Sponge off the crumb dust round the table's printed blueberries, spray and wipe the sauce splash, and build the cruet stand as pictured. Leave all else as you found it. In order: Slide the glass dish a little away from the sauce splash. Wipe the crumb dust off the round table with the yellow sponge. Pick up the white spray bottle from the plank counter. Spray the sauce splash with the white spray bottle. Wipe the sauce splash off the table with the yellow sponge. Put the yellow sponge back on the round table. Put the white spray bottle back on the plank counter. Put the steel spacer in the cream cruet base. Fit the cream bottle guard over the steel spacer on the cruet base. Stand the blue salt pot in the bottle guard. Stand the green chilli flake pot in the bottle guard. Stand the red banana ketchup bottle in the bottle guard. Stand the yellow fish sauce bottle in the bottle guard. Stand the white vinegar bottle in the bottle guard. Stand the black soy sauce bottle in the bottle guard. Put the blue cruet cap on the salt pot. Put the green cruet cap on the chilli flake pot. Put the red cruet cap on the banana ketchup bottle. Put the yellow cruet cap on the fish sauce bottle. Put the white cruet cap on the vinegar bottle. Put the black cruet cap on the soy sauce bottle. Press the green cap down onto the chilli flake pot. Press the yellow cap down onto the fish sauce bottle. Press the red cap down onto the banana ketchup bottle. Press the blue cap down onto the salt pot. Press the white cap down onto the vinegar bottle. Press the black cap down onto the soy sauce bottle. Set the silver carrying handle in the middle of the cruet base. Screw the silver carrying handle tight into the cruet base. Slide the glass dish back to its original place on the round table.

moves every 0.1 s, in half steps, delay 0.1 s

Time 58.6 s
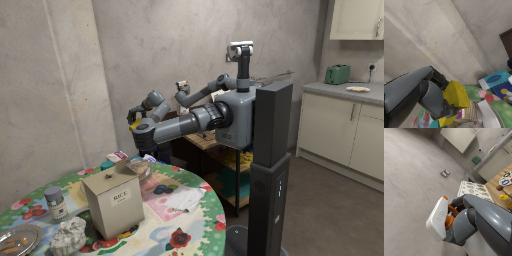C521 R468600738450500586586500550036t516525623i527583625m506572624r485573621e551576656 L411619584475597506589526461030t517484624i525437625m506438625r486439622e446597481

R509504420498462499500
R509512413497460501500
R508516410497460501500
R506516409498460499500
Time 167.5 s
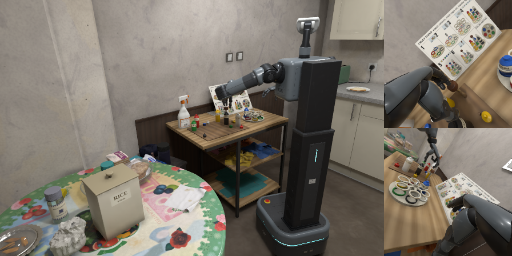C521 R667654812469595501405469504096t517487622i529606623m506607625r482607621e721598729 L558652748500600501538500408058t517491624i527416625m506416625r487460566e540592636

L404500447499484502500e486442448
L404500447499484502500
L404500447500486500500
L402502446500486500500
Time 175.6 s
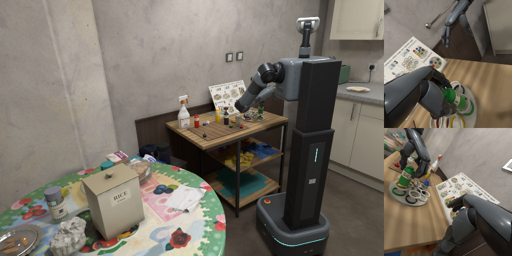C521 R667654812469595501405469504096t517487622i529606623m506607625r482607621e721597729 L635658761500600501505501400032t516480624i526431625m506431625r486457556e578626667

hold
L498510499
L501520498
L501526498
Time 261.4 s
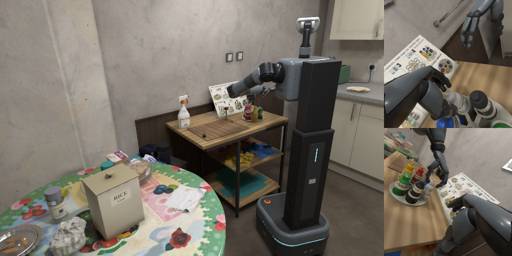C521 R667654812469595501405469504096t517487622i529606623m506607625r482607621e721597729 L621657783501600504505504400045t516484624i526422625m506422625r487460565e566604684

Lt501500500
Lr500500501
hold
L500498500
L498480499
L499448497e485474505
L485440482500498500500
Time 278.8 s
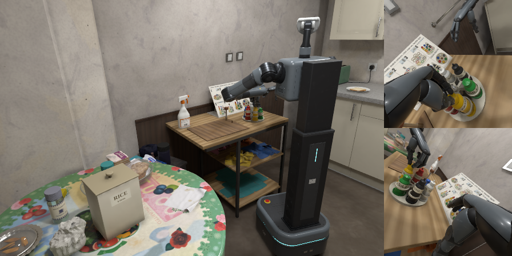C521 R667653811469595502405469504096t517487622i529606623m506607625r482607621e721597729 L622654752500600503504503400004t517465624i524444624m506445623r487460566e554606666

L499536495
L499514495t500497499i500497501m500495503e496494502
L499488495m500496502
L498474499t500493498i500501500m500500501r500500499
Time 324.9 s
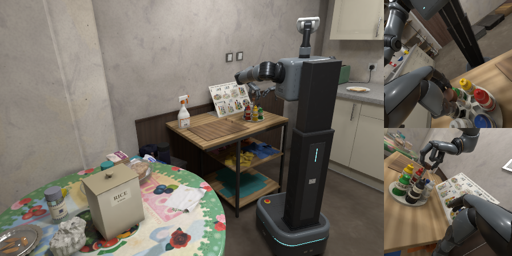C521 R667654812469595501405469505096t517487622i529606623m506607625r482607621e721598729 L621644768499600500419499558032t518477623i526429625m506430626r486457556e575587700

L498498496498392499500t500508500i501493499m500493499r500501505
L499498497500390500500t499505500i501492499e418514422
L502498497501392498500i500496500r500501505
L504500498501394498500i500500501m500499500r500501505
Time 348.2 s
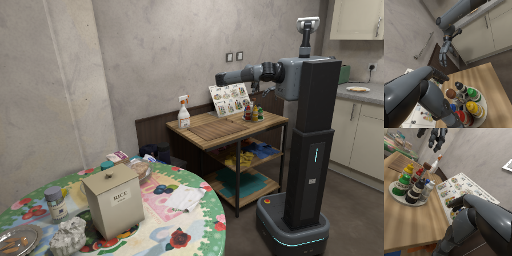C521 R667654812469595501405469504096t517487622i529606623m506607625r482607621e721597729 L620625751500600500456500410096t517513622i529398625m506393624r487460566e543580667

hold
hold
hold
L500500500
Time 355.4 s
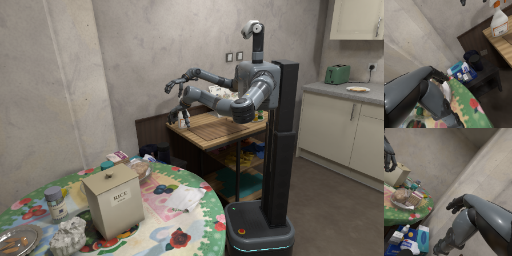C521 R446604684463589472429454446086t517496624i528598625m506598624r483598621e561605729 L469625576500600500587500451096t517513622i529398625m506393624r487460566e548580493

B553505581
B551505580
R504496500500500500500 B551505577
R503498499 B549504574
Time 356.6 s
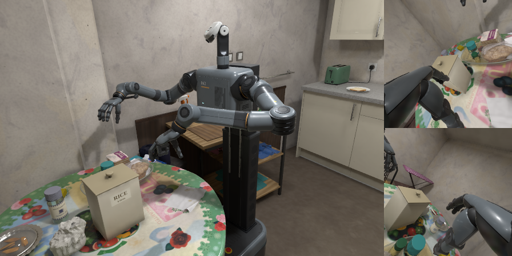C521 R382605551489589456478454414086t517496624i528598625m506598624r483598621e446605660 L466625480500600500599500515096t517513622i529398625m506393624r487460566e578580464

R501498503 B527502536
B525502532
L501498503 B522501526
R501500503 B518501521
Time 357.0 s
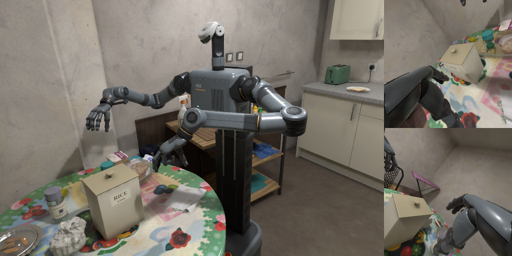C521 R380604528493589455487454412086t517496624i528598625m506598624r483598621e431605640 L471625466500600500597500525096t517513622i529398625m506393624r487460566e585580461

B514501517
L500500504500502500500 B511501515
R501498505 B508501511
B505501506
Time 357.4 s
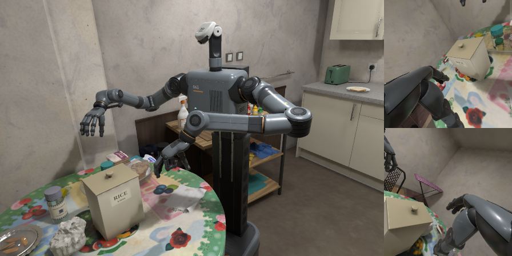C521 R380604516495589454491454412086t517496624i528598625m506598624r483598621e426605631 L473625459500600500596500529096t517513622i529398625m506393624r487460566e587581459

hold
hold
hold
R502498501
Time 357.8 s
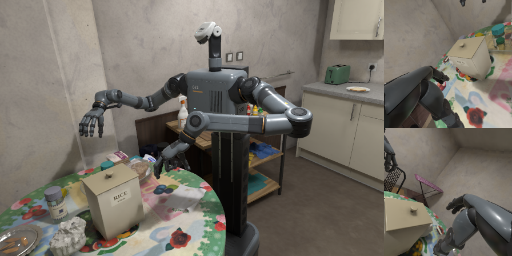C521 R379604516495589454491454412086t517496624i528598625m506598624r483598621e425605631 L473625459500600500596500529096t517513622i529398625m506393624r487460566e587581459

hold
hold
hold
hold
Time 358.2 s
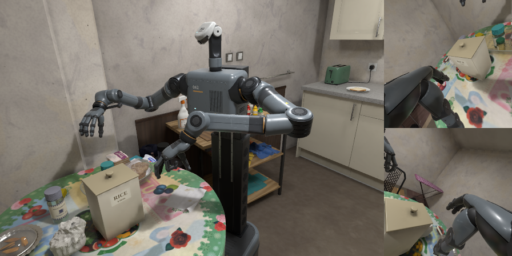C521 R380604516495589454491454412086t517496624i528598625m506598624r483598621e425605631 L473625459500600500596500529096t517513622i529398625m506393624r487460566e588581459

hold
R500502500 L500502500 B500500500
R500510500e500512500 L500510500e500510500
R500526500e500526500 L500526500e500526500
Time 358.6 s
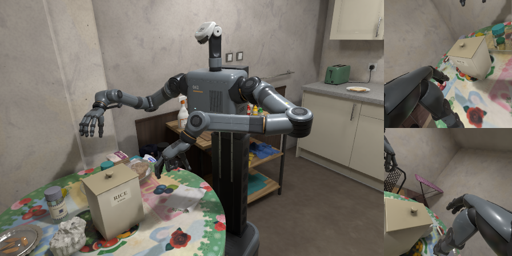C521 R380605516495589454491454412086t517496624i528598625m506598624r483598621e425606631 L473626459500600500596500529096t517513622i529398625m506393624r487460566e588581459

R500540500e502538501 L500540500e500540500
R500552500e503544502 L500552500e502546501
R500550500e502546501 L500550500e500546500
R500544500e500544500 L500544500e500544500
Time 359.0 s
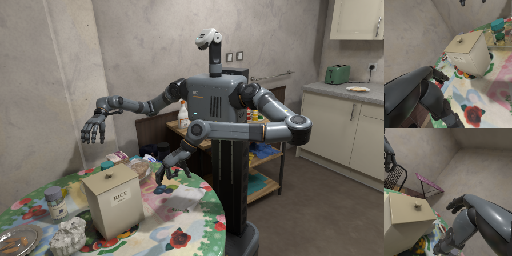C521 R380617516495589454491454412086t517496624i528598625m506598624r483598621e426615631 L473638459500600500596500529096t517513622i529398625m506393624r487460566e588591459

R500540500e500542500 L500540500e500544500
R500540500e500540500 L500540500e500542500
R500540500e500542500 L500540500e500540500
R500540500e500542500 L500540500e500540500
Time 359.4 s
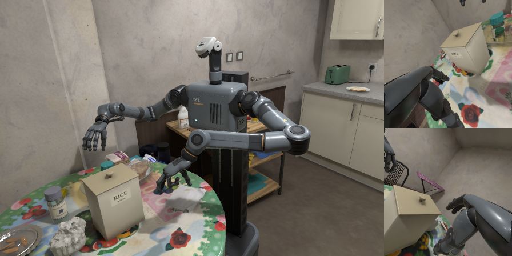C521 R379624516495589454491454412086t517496624i528598625m506598624r483598621e426624631 L473645459500600500596500529096t517513622i529398625m506393624r487460566e588600459

R500532500e498538499 L500532500e501536498
R502518501e496526500 L500518500e501524498
hold
hold
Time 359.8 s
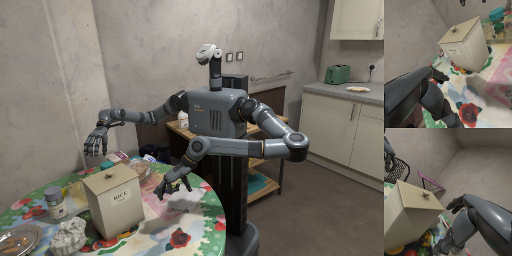C521 R380629516495589454491454412086t517496624i528598625m506598624r483598621e425630631 L473650459500600500596500529096t517513622i529398625m506393624r487460566e588605459

L502500501
R500502500
hold
R487510511502502497500
R470524529504508489500
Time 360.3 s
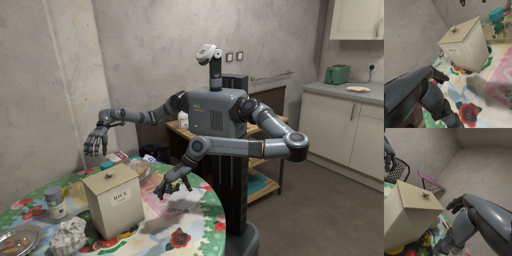C521 R379629516495589454491454412086t517496624i528598625m506598624r483598621e425630631 L473650459500600500596500529096t517513622i529398625m506393624r487460566e588605459

R452540544507512481500
R438550555509514477500
R434552559509516477500
R433554560509516477500
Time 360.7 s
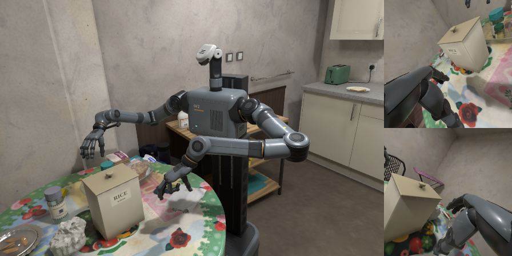C521 R367639527506591459475462411086t517496624i528598625m506598624r483598621e426630632 L473650459500600500596500529096t517513622i529398625m506393624r487460566e588605459

R433554560510516475500
R433554560511516476500
R432554562511516476500
R432556562510516475500
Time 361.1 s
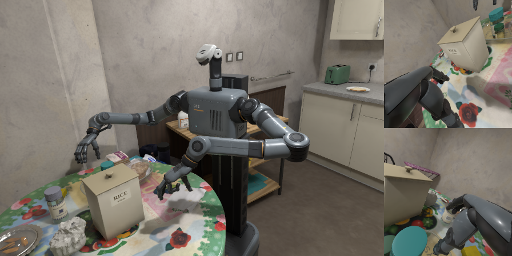C521 R354650539517592464461473412086t517496624i528598625m506598624r483598621e424629630 L473650459500600500596500529096t517513622i529398625m506393624r487460566e588605459

R432554562509516477500
R433554563510516478500
R434554561511516476500
R432556562511516476500
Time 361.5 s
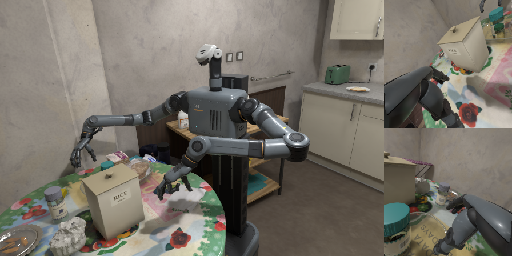C521 R340661552530590467447487416086t517496624i528598625m506598624r483598621e418626623 L473650459500600500596500529096t517513622i529398625m506393624r487460566e588605459

R446566554509514480500
R468582539508512486500
R492594526507508492500
R510592510
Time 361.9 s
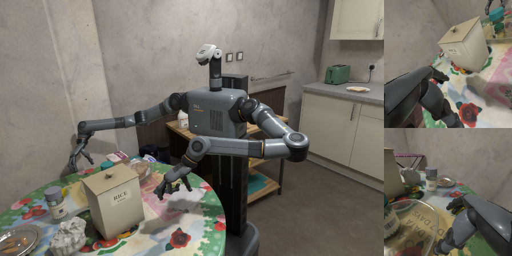C521 R331679562540586469438500421086t517496624i528598625m506598624r483598621e412625611 L473650459500600500596500529096t517513622i529398625m506393624r487460566e588605459

R516580505
R513560501
R509538501
R504516500
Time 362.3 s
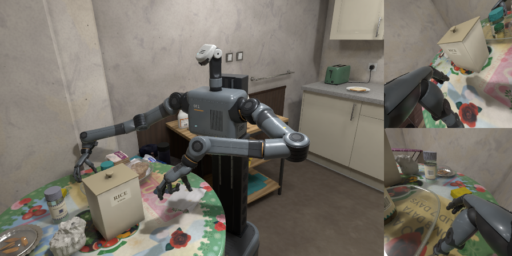C521 R334693562539587469438500422086t517496624i528598625m506598624r483598621e413628607 L473650459500600500596500529096t517513622i529398625m506393624r487460566e588605459

hold
hold
R503502499
R514502499
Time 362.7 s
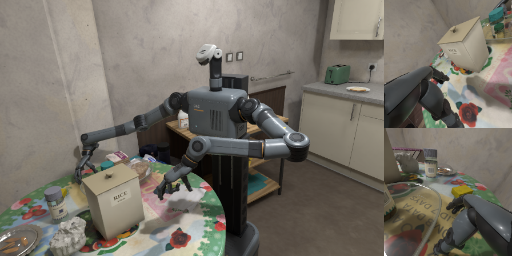C521 R334693562539587469438500422086t517496624i528598625m506598625r483598621e413629608 L473650459500600500596500529096t517513622i529398625m506393624r487460566e588605459

R529502498
R536502498e528518551
R535502495e523512544
R531502495r500498500
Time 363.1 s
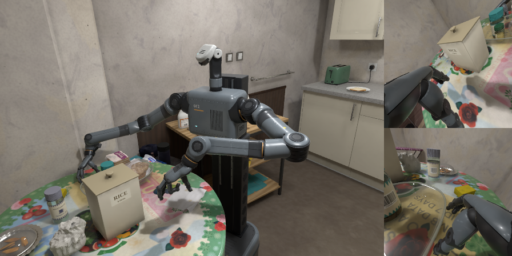C521 R340693562538587469438500422086t517496624i528598625m506598625r483599621e419632617 L474650459500600500596500529096t517513622i529398625m506393624r487460566e588605459

R529502494
R533502491499498497500i500498500r500498501
R537500491i500496501r500498501
R542500492t503499500i499494501
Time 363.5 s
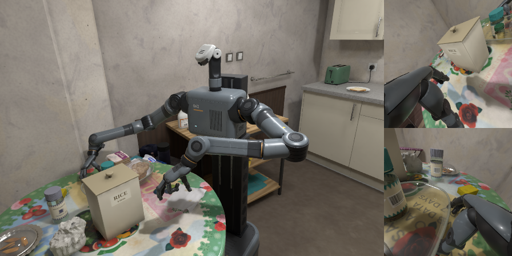C521 R344693562538587469437500422087t514497624i529602624m506598625r483599621e423634623 L473650459500600500596500529096t517513622i529398625m506393624r487460566e588605459

R540500491t504498500i499492501r500497501
R529502494i499491502r500497501
Rt505497500i499491502r500497501
Rt506497500
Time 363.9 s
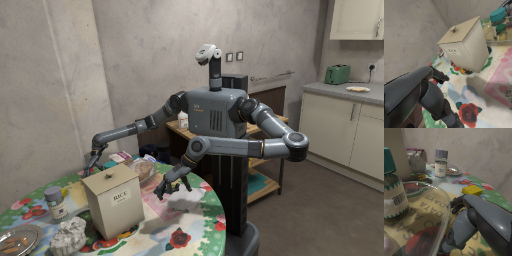C521 R349693560538587469437499422085t514497624i528599624m506598625r483598621e426635626 L473650459500600500596500529096t517513622i529398625m506393624r487460566e588605459

Ri499493501r500497500
hold
Rt505499499
hold
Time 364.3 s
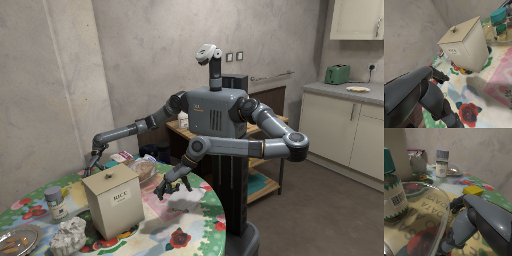C521 R349693560538587469438499422084t516495624i528594625m506598624r483598621e426635626 L473650459500600500596500529096t517513622i529398625m506393624r487460566e588605459

Ri500499500
R505500499t505499500
Ri500501500
Rt504500501
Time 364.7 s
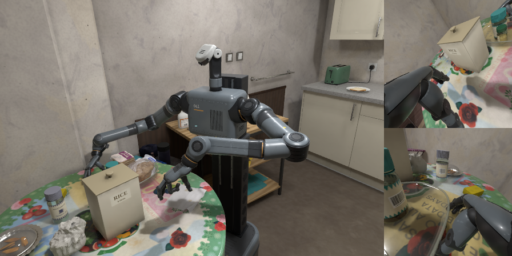C521 R349693560538587469438499421085t517495623i528594625m506598624r483598621e426635626 L473650459500600500596500529096t517513622i529398625m506393624r487460566e588605459

Rt504501501m500499500r500497501
R493494500t504495500i501506500m500504500r500502501
R475484504t504489498i501508499m500509500r499506501
R465468505t503489497i501508499r499508500
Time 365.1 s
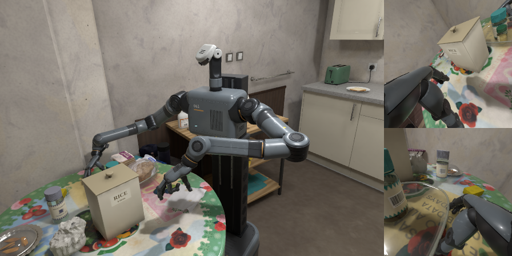C521 R348693561539587469438500421090t519493624i528599625m506600625r483598622e424634624 L473650459500600500596500529096t517513622i529398625m506393624r487460566e588605459

R470450504t498495498i501506498r499507499
R482430503t496500500
R489412503
R498402503i500501500
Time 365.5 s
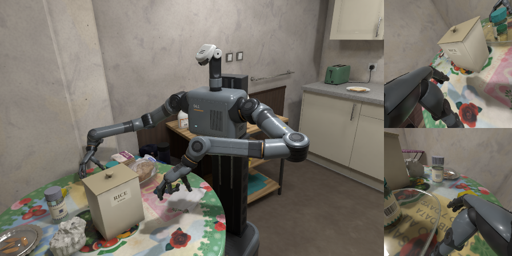C521 R342678562539587469438500421096t518486622i529606623m506607625r482606621e421629625 L473650459500600500596500529096t517513622i529398625m506393624r487460566e588605459

R510398503e503464539
R525400505498500499500e511466545
R536404505e519470548
R541410505
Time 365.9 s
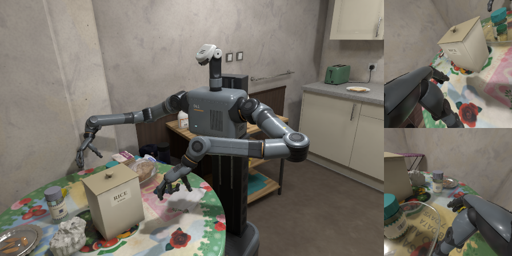C521 R347656563539587469438500421096t517487622i529607623m506607625r482607621e423622635 L473650459500600500596500529096t517513622i529398625m506393624r487460566e588605459

R541414505
R535428504
R529446503
R517468503
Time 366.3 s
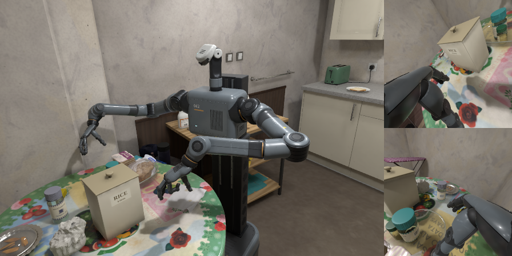C521 R355641564539587469438500421096t517487622i529606623m506607625r482607621e427618641 L473650459500600500596500529096t517513622i529398625m506393624r487460566e588605459

R506486501
R500498500
hold
hold
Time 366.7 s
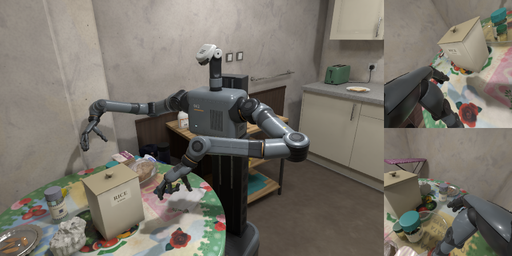C521 R355639564539587469438500421096t517487622i529606623m506607625r482607621e427618641 L473650459500600500596500529096t517513622i529398625m506393624r487460566e588605459

hold
hold
hold
hold
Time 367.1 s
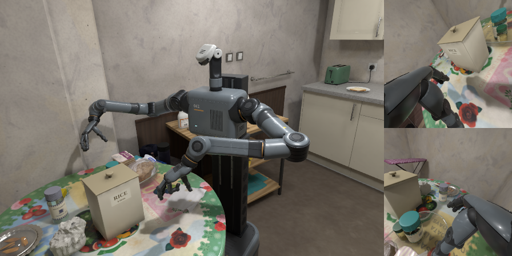C521 R356639564539587469438500421096t517487622i529606623m506607625r482607621e427618641 L473650459500600500596500529096t517513622i529398625m506393624r487460566e588605459

hold
hold
hold
hold
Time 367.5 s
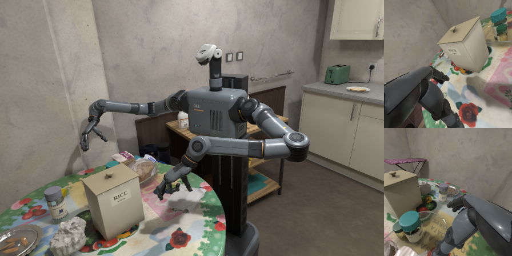C521 R355639564539587469438500421096t517487622i529606623m506607625r482607621e427618641 L473650459500600500596500529096t517513622i529398625m506393624r487460566e588605459

done
